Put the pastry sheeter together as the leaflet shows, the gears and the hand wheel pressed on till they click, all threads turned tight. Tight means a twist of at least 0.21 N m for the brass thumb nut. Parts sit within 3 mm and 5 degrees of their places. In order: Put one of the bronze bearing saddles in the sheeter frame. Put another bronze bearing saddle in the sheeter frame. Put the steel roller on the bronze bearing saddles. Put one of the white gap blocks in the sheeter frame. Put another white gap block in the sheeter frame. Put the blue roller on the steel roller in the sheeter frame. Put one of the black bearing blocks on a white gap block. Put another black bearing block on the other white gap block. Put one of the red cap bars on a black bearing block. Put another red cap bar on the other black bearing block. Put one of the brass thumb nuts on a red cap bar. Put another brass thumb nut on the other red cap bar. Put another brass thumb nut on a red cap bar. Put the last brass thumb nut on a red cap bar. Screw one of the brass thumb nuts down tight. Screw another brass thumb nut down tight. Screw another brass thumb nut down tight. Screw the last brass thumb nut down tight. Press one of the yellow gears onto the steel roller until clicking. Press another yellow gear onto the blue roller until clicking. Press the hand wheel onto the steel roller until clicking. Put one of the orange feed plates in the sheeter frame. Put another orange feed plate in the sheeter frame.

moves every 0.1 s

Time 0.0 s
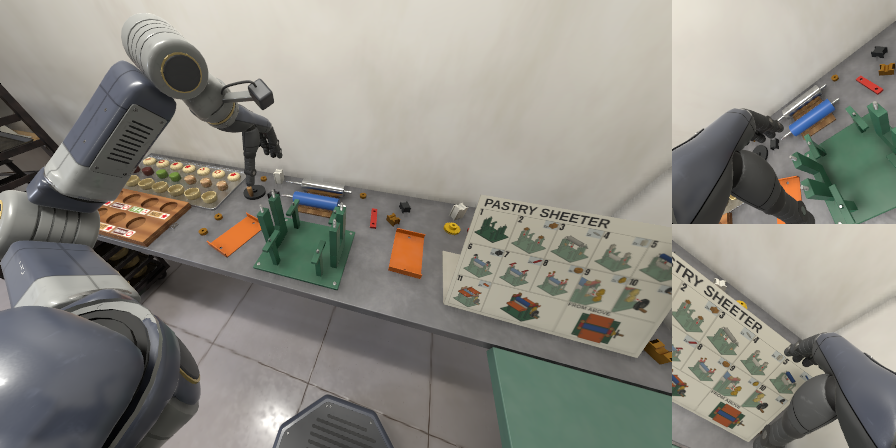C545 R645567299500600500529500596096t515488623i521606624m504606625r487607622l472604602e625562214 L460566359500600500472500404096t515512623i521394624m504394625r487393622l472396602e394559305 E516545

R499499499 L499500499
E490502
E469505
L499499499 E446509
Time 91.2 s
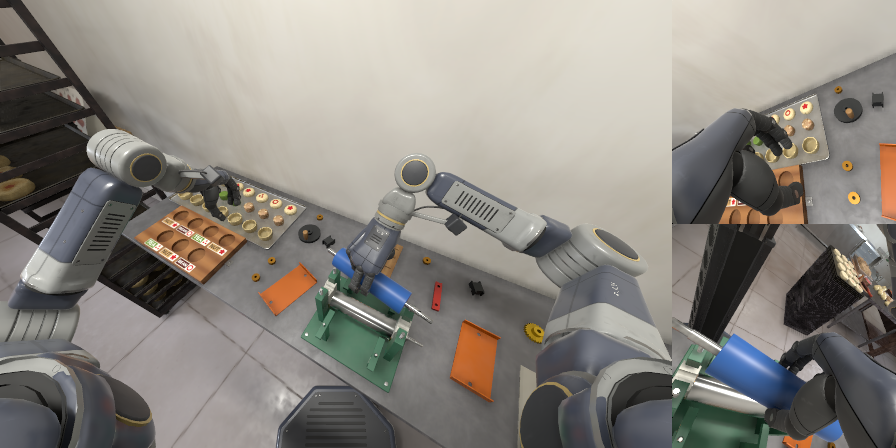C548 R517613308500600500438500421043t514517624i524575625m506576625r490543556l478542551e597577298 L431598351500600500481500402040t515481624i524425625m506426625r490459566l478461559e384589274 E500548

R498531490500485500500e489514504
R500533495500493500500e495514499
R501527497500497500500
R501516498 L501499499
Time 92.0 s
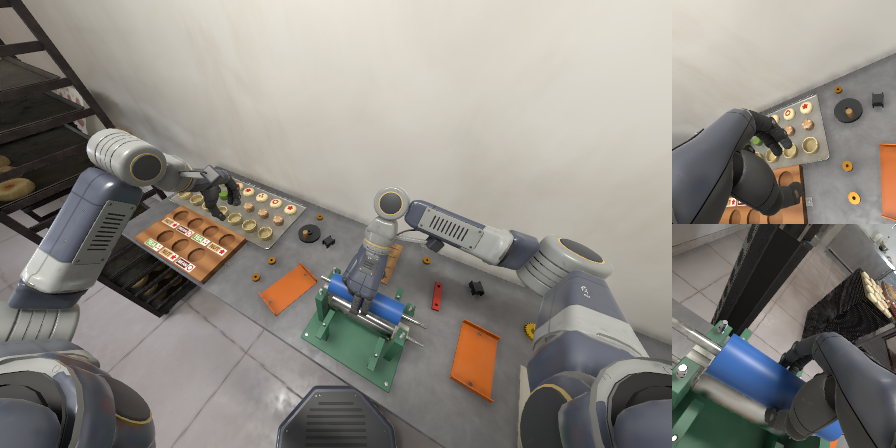C548 R516628305500600500451500413043t514517624i524575625m506576625r490543556l478542551e594585298 L431598351500600500481500402040t515481624i524425625m506426625r490459566l478461559e384589274 E500548

R501499498502501502500
R501501498503501504500
R502502498503501505500t505542485i498478494m500476491
R502503498502501504500
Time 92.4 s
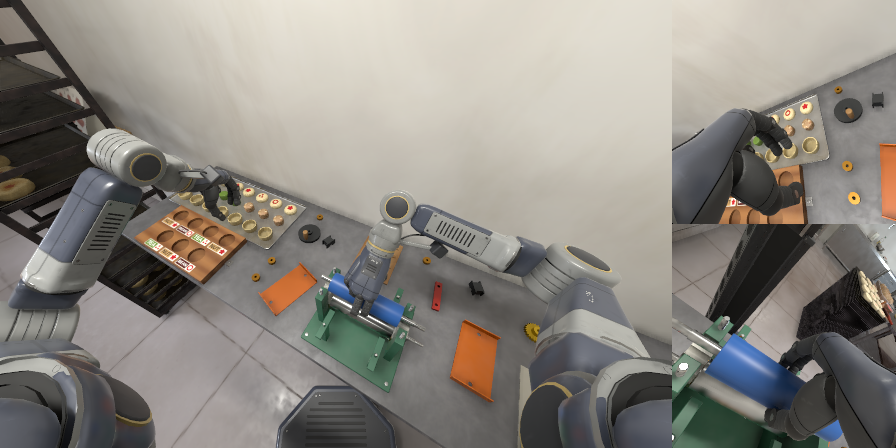C548 R516630305495600504450500414043t515517624i524575625m507575625r490543556l478542551e596586295 L431598351500600500481500402040t515481624i524425625m506426625r490459566l478461559e384589274 E500548

R501504498501501502500
R500505498
R500505499
R501504499
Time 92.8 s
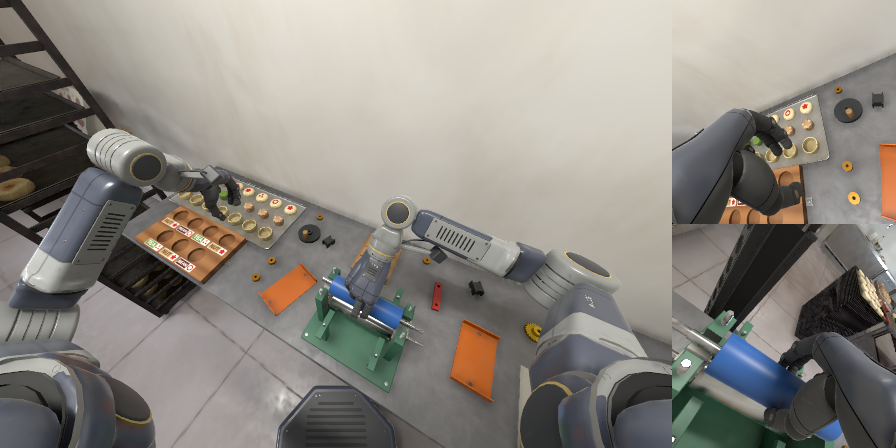C548 R516633305494600504449500414043t515517624i524575625m507575625r490543556l478542551e597589293 L431598351500600500481500402040t515481624i524425625m506426625r490459566l478461559e384589274 E500548

R503503498501500501500
R504501497
R503500497500500500500
R501501498499500499500
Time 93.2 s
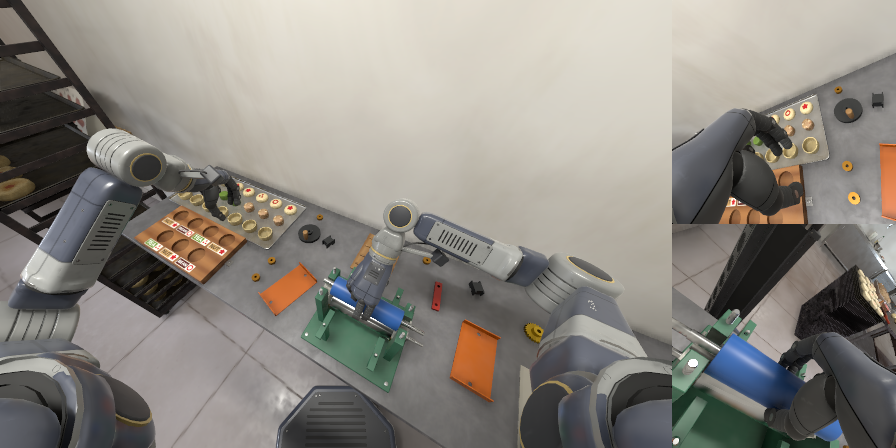C548 R517634305493600505449500414043t515517624i524575625m507575625r490543556l478542551e597590292 L431598351500600500481500402040t515481624i524425625m506426625r490459566l478461559e384589274 E500548

R500503499499500498500
R500503499499500497500e496497505
R499503499499500497500e495497506
R499504499499500498500e495499505
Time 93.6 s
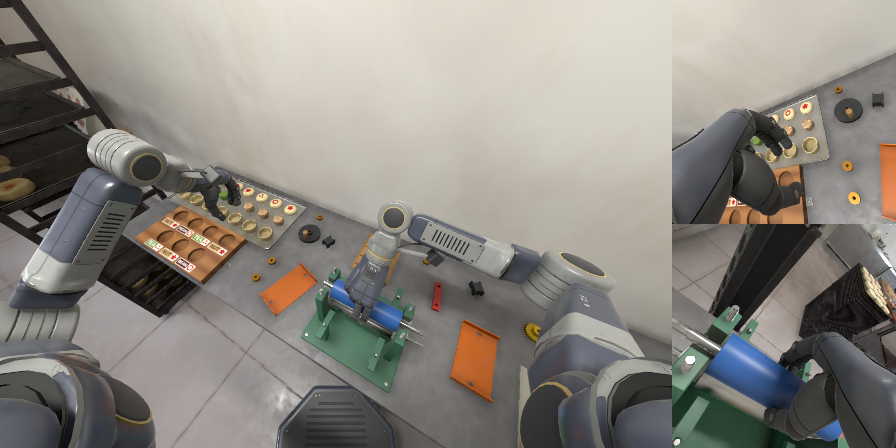C548 R517637305497600503449501414043t515517624i524575625m507575625r490543556l478542551e596589293 L431598351500600500481500402040t515481624i524425625m506426625r490459566l478461559e384589274 E500548

R499505499499500499500e496501503
R499506500499500499500e497501502
R500505500e498501501
R500503499e499501500
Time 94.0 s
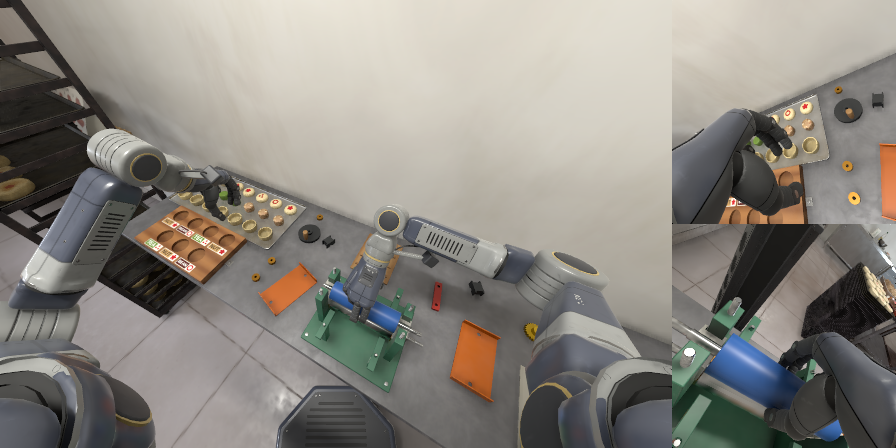C548 R516640305498600501449500414043t515517624i524575625m507575625r490543556l478542551e594590294 L431598351500600500481500402040t515481624i524425625m506426625r490459566l478461559e384589274 E500548

Rt505543485
hold
hold
R501499499t502523495i499489498m499488496
Rt499500500i500499500m500499500
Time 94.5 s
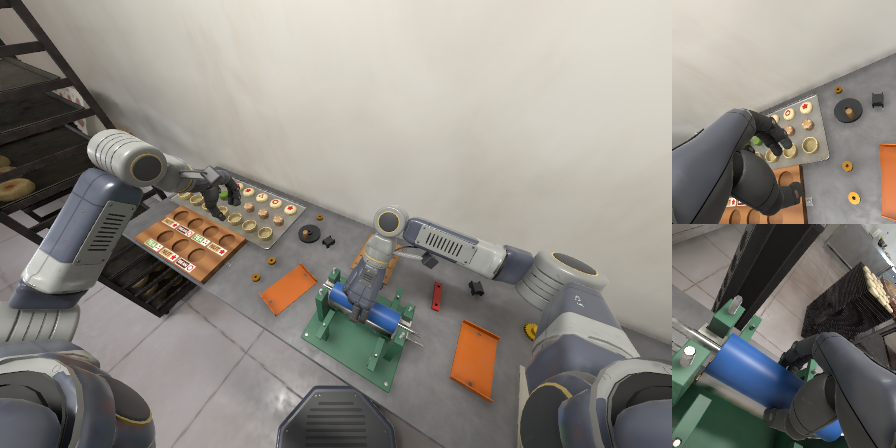C548 R516641305498600501449500414043t515517624i524575625m507575625r490543556l478542551e594591294 L431598351500600500481500402040t515481624i524425625m506426625r490459566l478461559e384589274 E500548

Rt500499500i500502500m500501500
Rt500498500i500503500m500503500
Rt500498500i500504500m500504500
Rt500493499i500507500m500508500r500499502l500499501
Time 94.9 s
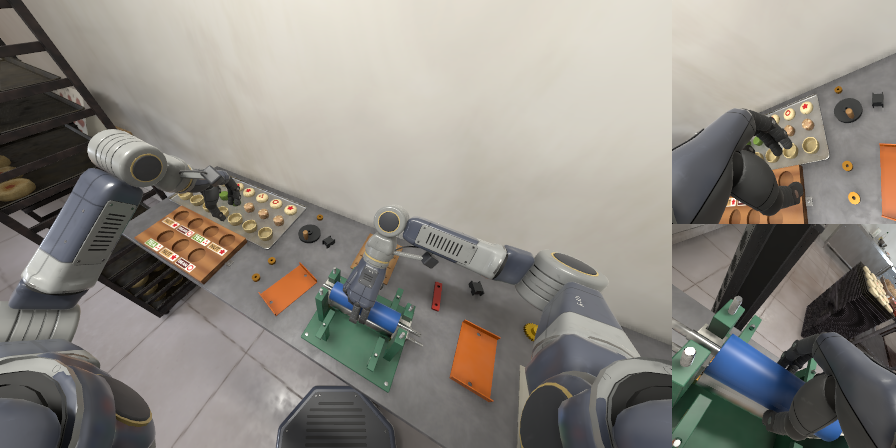C548 R516640305498600501449500414050t515514625i524578625m507579626r490543556l478542551e594590294 L431598351500600500481500402040t515481624i524425625m506426625r490459566l478461559e384589275 E500548

Rt500492500i499508500m499508500r500497503l500498505
Rt500495500i499504500m499504500r500498506l500499504
Rt500499500r500499504l501498504
Rt500502500l501499504
